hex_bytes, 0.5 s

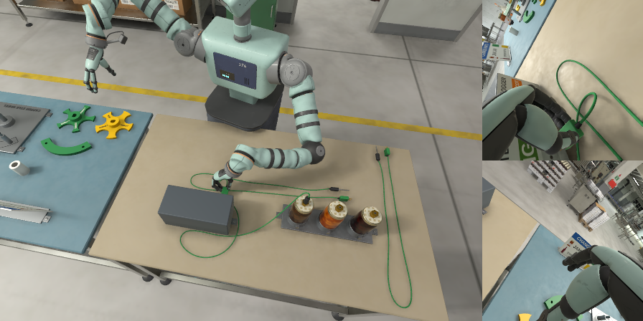R -478 599 718, 0 100 0, -43 0 -90, 81, tips 13 -10 103, 18 89 104, 3 90 105. L -54 871 440, 12 97 -22, 99 -14 -9, 14, tips 13 -25 104, 16 -50 104, 3 -52 105. Base. Camera 916, 1 84 54, 100 -1 0

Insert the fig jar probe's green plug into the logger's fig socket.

8008008008008008000008008008008008008008008008007F4813806800800800FFF800800800800800800800800800800800800
